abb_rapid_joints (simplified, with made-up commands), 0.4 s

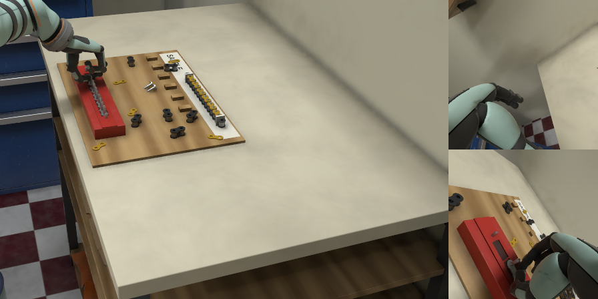R joints -14 81 0 134 49 -67 80, 381 -395 867, 8 -8 -99, 99 -12 9, 0, tips 15 32 90, 16 45 92, 5 36 57. L joints 131 36 -82 95 121 -102 119, 466 -56 1175, 0 0 -100, -100 0 0, 81, tips 13 10 103, 18 -89 104, 3 -90 105. Torso joints 227. Camera -212 -1378 1426, 59 60 -54, 73 -69 4
T_ROB_R: MoveAbsJ [-13.8,81.5,-0.4,133.9,48.7,-67.2,79.6], v10, fine, tool0;
T_ROB_R: g_MoveTo 0.0;
T_ROB_R: Set_thumb [15.0,31.6,90.2];
T_ROB_R: Set_index [15.9,45.0,92.1];
T_ROB_R: Set_middle [5.5,36.5,56.6];
T_ROB_L: MoveAbsJ [131.4,36.3,-82.4,94.8,120.5,-102.1,119.2], v10, fine, tool0;
T_ROB_L: g_MoveTo 80.6;
T_ROB_L: Set_thumb [12.7,10.3,103.3];
T_ROB_L: Set_index [17.8,-89.0,104.3];
T_ROB_L: Set_middle [3.4,-89.5,105.3];
Set_torso [227.3];

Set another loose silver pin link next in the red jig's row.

T_ROB_R: MoveAbsJ [-13.2,81.0,-1.3,133.8,48.3,-67.4,79.6], v10, fine, tool0;
T_ROB_R: Set_thumb [15.6,33.8,89.1];
T_ROB_R: Set_index [16.2,42.4,90.9];
T_ROB_R: Set_middle [5.5,36.5,56.8];
